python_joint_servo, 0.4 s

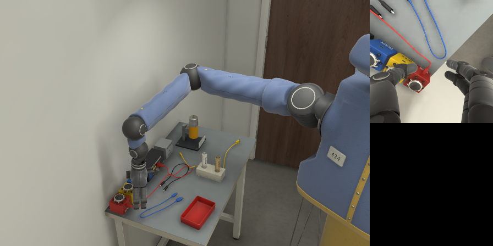R joints 46 82 -53 108 -84 -12 51, 580 -649 91, 6 -6 -100, 45 89 -3, 66, tips 0 -45 173, 15 45 175, -15 44 175. Torso joints 746. Base. Camera 1133 431 1243, -50 -67 -54, -79 61 -2
arm.servo_j([0.809, 1.424, -0.928, 1.893, -1.468, -0.217, 0.891])
arm.gripper.move(0.066)
arm.move_thumb(0.000, -0.045, 0.173)
arm.move_index(0.015, 0.045, 0.175)
arm.move_middle(-0.015, 0.044, 0.175)
torso.move(0.746)
base.move(0.000, 0.000, 0.000)

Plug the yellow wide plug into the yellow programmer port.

arm.servo_j([1.032, 1.447, -1.137, 1.911, -1.472, -0.179, 0.925])
arm.gripper.move(0.069)
arm.move_thumb(0.000, -0.046, 0.175)
arm.move_index(0.015, 0.046, 0.177)
arm.move_middle(-0.015, 0.045, 0.177)
